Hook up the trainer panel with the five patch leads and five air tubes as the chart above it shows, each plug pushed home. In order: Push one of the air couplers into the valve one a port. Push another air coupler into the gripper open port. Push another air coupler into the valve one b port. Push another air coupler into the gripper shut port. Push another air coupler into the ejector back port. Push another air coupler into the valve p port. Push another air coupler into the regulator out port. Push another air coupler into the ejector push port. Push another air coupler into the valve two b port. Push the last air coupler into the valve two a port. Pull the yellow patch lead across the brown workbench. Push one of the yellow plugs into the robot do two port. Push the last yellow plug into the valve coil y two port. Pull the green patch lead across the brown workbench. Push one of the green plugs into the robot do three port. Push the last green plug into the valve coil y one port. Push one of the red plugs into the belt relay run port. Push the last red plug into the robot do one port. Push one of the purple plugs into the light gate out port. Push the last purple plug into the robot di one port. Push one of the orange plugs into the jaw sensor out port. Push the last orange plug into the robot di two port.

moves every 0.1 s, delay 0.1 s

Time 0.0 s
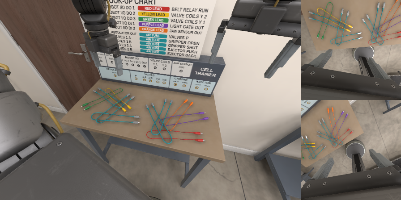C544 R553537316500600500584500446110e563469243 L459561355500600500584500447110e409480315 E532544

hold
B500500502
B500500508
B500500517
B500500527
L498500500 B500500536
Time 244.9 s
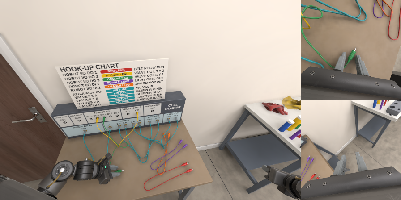C540 R627639300529573562591500458030e655579214 L453692317549583528549500413030e389635243 E516540

hold
hold
hold
hold
L500492502
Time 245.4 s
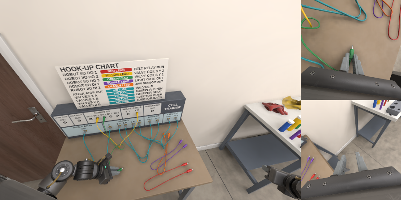C540 R627639300529573562591500458030e655579214 L453692317549583528549500413012e389635243 E516540

L501478505501499500500e495498508
L502462509504495499500e493496507
L503451512507490498500e495497498
L503447514510485497500e500499489
L503445514512482495500e508503481
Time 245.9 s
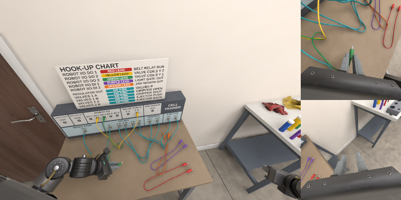C540 R627639300529573562591500458030e655579214 L454677321547580537556504418012e387634245 E516540

L503447516513479494500e516508479
L504450520512477493500
L506456527510476493500
L508462534508476492500
L510470540504476492500
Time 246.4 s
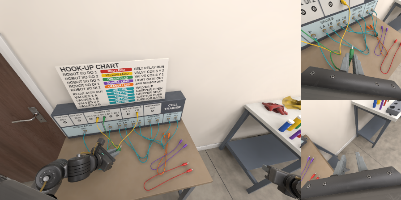C540 R627639301529573562591500458030e655579214 L456654331536567565582510444012e394637240 E516540

L511478544500475493500
L512482541498479494500e519508552
L510488530498486496500e480489557
L507492518498491498500e448471558
L504495513497493498500e442462557
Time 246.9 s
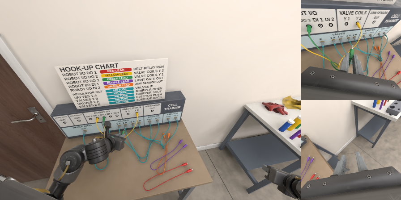C540 R627639300529573562591500458030e654579214 L461644348519564574596502473012e404642258 E516540

L500498510496493499500e455462549
L498499511496493499500e481479533
L500499512496492499500e507499517
L506494522494488499500e542520513
L509489534491483499500e562521528
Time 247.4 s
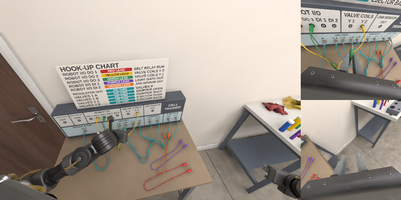C540 R627639300529573562591500458030e655579214 L462644353512568572599499485012e390631278 E516540

L512489542487481499500e569513544
L512490546487480500500e561498554
L510502542488484501500e547492544
L506515535491488502500e530492529
L501523525495494501500
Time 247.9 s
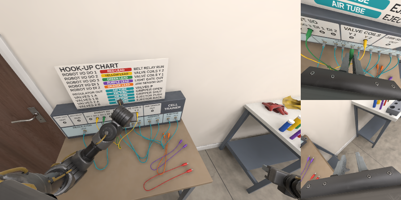C540 R627639300529573562591500458030e655579213 L466642372492581558599499514012e417635295 E516540

L499524516
L498517508
hold
hold
hold
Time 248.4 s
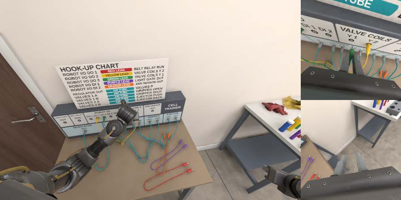C540 R627639300529573562591500458030e655579214 L467649379490583556598500518012e422635298 E516540

hold
hold
L495500503497499499500
L492501506494500499500
L492501507494500499500
L495501508
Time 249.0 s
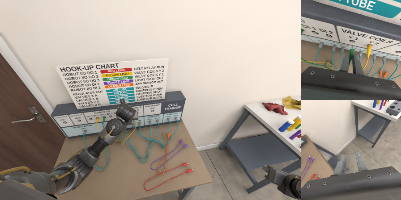C540 R627639300529573562591500458030e655579214 L465650380491585553598500518012e425636297 E516540

L496500510
L497500511
hold
L499499507
hold
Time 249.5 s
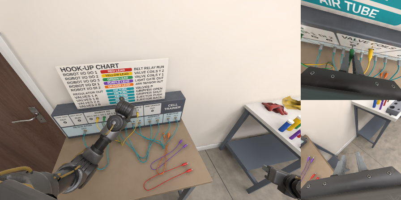C540 R627639301529573562591500458030e655579215 L464650384491586550598500518012e428636299 E516540

L499501503
hold
L499501501
L499501506
L498501510
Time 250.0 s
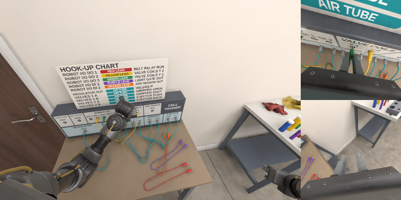C540 R627639301529573562591500458030e655579214 L464650384491586551598500518012e428635299 E516540

L498501512
L497501512
L498501510
L498501507
L499501503
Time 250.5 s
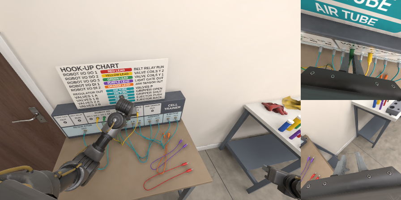C540 R627639301529573562591500458030e655579215 L463650387491587549598501518012e430635301 E516540

L500501500
L500500499
hold
L500500499500500500500
hold
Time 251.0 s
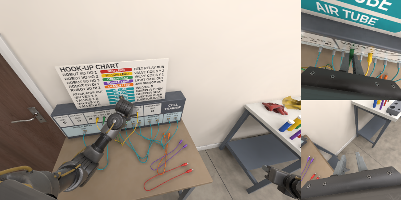C540 R627639300529573562591500458030e655579214 L463650385491586550598500518012e429635299 E516540

L500500499500500500518
hold
hold
hold
hold
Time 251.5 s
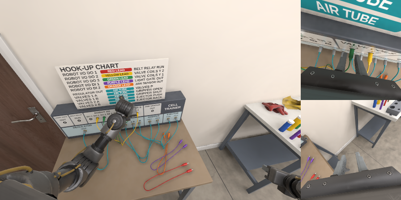C540 R627639300529573562591500458030e655579214 L463650385491586550598500518030e429635299 E516540

L502491497
L504476491
L518471482501501499500
L537479472501503498500
L554495465503506497500
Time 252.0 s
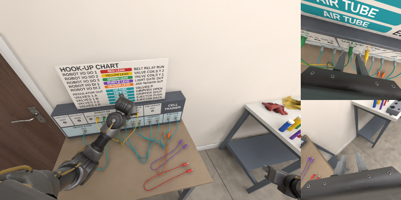C540 R627639300529573562591500458030e655579214 L466643382491586551598500518030e429634301 E516540

L560506462505508496500
L561515461507511495500
L559520462509514494500
L557521464510518494500
L557521465512521494500
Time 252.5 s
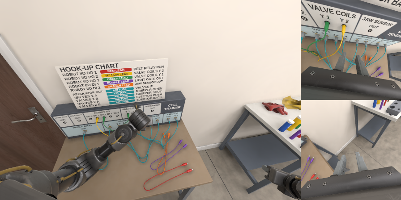C540 R627639300529573562591500458030e655579214 L492646365504581559600493503030e429635299 E516540

L554519467511522495500
L547518470510522498500
L543517472508522500500
L542518471507524503500
L545520467505526506500e523479526
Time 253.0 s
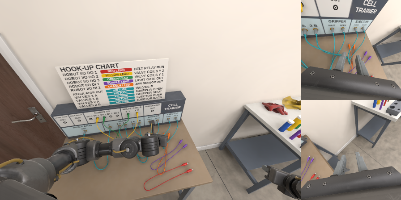C540 R627639300529573562591500458030e655579214 L516654350529569567595491469030e423623314 E516540

L547521465502528510500e528508498
L545521465499528513500e531533471
L541521466495527515500e537552446
L536519469492525516500e551547440
L534519470489524516500
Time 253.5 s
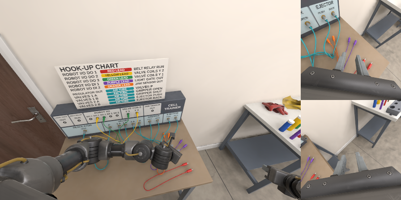C540 R627639300529573562591500458030e655579214 L537663335544573552573505431030e436627312 E516540

L533520471487523517500
L532522471486521516500
L530523472487519514500
L522523478490514510500
L513523486493509506500
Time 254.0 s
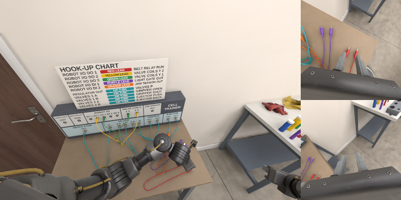C540 R627639300529573562591500458030e655579214 L552674321536591520541503409030e468635290 E516540

L505516494497504503500
L501508499
hold
L500500500500500500500
hold
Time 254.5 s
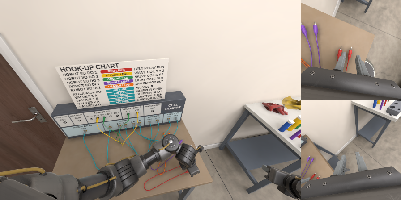C540 R627639300529573562591500458030e655579214 L556680317532594512534500406030e473633292 E516540

hold
L498509501
L497518500
L496525500
L498523500500499500500
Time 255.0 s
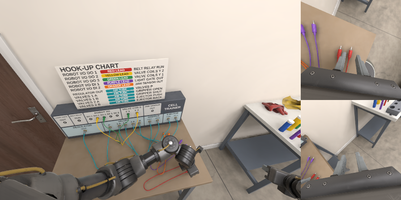C540 R627639301529573562591500458030e655579214 L555683317532594511534500406030e471633293 E516540

L499520500
L501515500
L500509499
hold
hold
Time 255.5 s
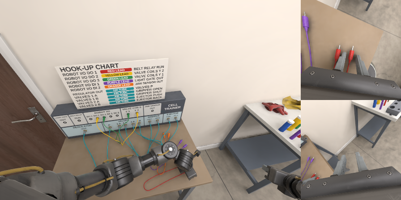C540 R627639300529573562591500458030e655579214 L555692317532594512534500406030e468633294 E516540

L500500500
hold
L500500500500500500470
hold
hold
hold
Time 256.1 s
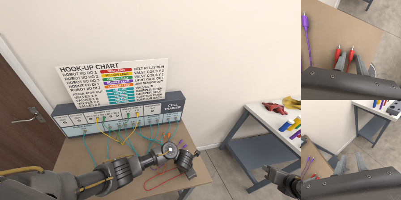C540 R627639300529573562591500458030e655579214 L555692317532594512534500406027e468633294 E516540

hold
hold
L491497499
L476491497500499499500
L459485495501497497500e463518486
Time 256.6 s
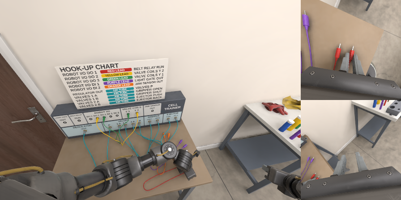C540 R627639300529573562591500458030e655579214 L553692317532594512534500406012e467634294 E516540

L447480494503494494500e451522479
L440478493504491492500e442522474
L438477493505489491500
L440477494504488489500
L441477494504487488500
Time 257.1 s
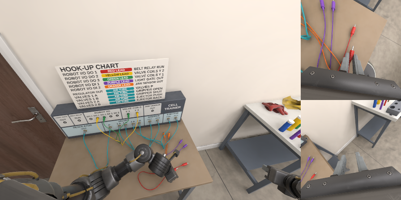C540 R627639300529573562591500458030e655579214 L528682314540589521546500411012e445643284 E516540

L441477494504487488500
L441476494503486487500
L440475494502485487500
L440474494502485487500
L440474495501484488500
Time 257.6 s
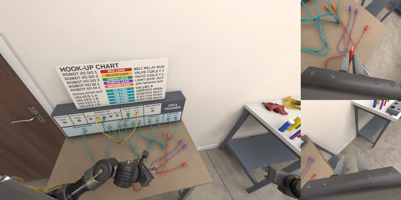C540 R627639300529573562591500458030e655579214 L500671311551579535564493424012e408642268 E516540

L439475495500484489500
L439477500498483490500
L438479507497483492500
L439482517495483493500
L441486526494484495500
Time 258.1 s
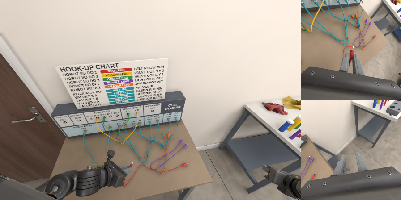C540 R627639301529573562591500458030e655579214 L472660311552572547580480443012e378627250 E516540

L443489533492484498500
L444490536491484500500
L445490537491484503500
L445489536490484505500
L445487534490484506500
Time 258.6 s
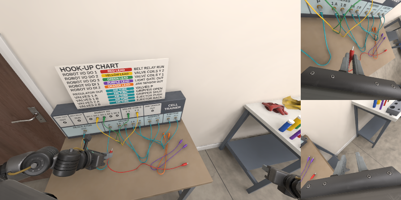C540 R627639300529573562591500458030e655579214 L445655326540577549591473469012e356597268 E516540

L444485534490484507500
L444484533490485508500
L445482533490485510500
L444482533491486510500
L444482533492486511500
